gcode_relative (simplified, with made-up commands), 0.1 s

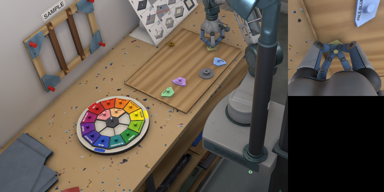R 439 -408 34, 0 0 -100, 84 54 0, 10, tips 0 -14 156, 14 0 156, 0 15 156, -14 0 156. Base. Camera -376 1017 1388, 48 -50 -72, -80 -58 -13

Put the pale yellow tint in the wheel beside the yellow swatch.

G91 G1 X-0.1 Y0.7 Z7.3 A0.0 B0.0 C0.0 S0.0
